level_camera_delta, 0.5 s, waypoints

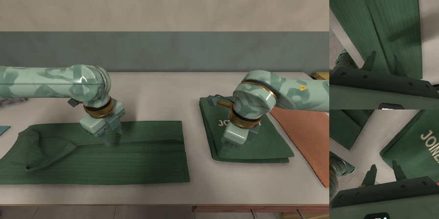R 196 390 232, 0 100 0, 55 0 84, 44. L -170 388 262, 0 100 -1, 52 1 85, 44. Base. Head 0 45. Camera 1291, 0 71 71, 100 0 0

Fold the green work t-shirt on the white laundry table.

R424508460499564499500 L614508581501565499500 B500500500 E500501
